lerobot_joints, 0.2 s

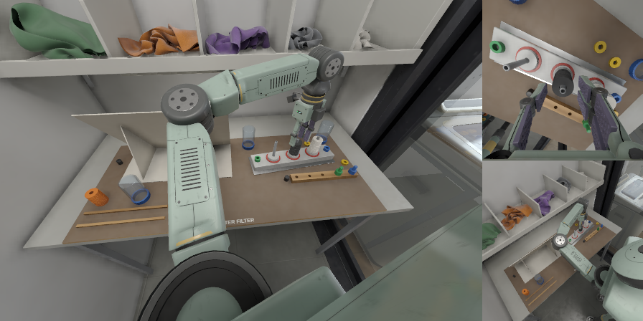R joints 4 109 83 88 71 97 -106, 567 -417 929, 0 0 -100, 20 -98 0, 50. Torso joints 578. Base. Head -24 47. Camera 229 -33 1307, 62 -28 -73, -41 -91 0
{"j1.pos": 4.1, "j2.pos": 109.3, "j3.pos": 83.3, "j4.pos": 88.0, "j5.pos": 70.7, "j6.pos": 96.9, "j7.pos": -105.9, "grip.pos": 42, "t1.pos": 578.0, "forward.pos": 0.0, "left.pos": 0.0, "turn_left.pos": 0.0, "pan.pos": -24.1, "tilt.pos": 47.0}

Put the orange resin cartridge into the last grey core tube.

{"j1.pos": 1.2, "j2.pos": 111.9, "j3.pos": 80.1, "j4.pos": 89.1, "j5.pos": 67.8, "j6.pos": 99.5, "j7.pos": -105.6, "grip.pos": 42, "t1.pos": 577.9, "forward.pos": -0.2, "left.pos": -0.1, "turn_left.pos": 0.0, "pan.pos": -24.1, "tilt.pos": 47.0}
